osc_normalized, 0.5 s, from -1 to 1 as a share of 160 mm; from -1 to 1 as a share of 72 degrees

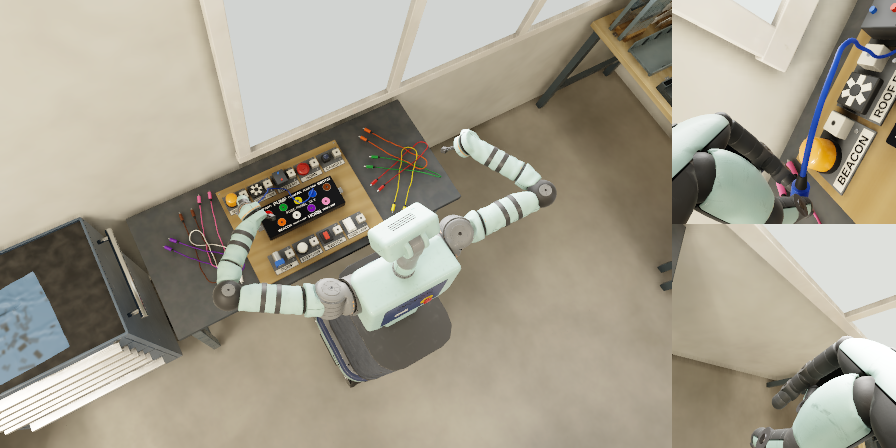R 359 -500 1061, -17 -19 -97, 77 -64 0, 11, tips 13 23 104, 13 55 105, 5 37 63. L 529 337 973, 3 24 -97, -99 17 1, 1, tips 13 -29 104, 13 -48 105, 6 -37 53. Base. Camera -148 458 2694, 26 -22 -94, -47 -88 7

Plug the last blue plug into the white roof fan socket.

[-0.003, -0.001, 0.000, 0.000, 0.000, 0.000, 0.74, 0.000, 0.000, 0.000, 0.000, 0.000, 0.000, 0.000, 0.000, 0.000, 0.390, -0.533, -0.004, -0.456, 0.053, 0.079, 1.00, 0.000, 0.000, 0.000, 0.000, 0.000, 0.000, 0.000, 0.000, 0.000, 0.000, 0.000, 0.000]
